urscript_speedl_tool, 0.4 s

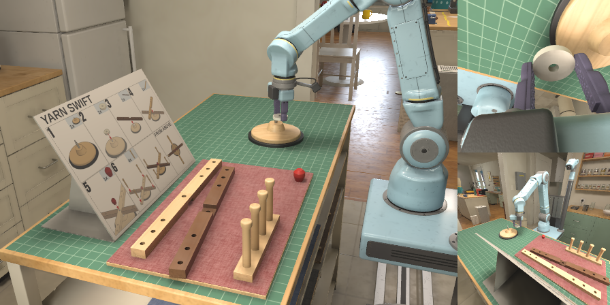R 149 439 1262, 0 100 0, -29 -1 96, 43. Base. Camera 551, -1 40 92, 100 2 0

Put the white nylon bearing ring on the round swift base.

speedl(in_tool([-0.048, 0.191, -0.021, 0.00, 0.00, 0.00]), a=5)
rq_move(139)
set_base([0.000, 0.000, 0.000])
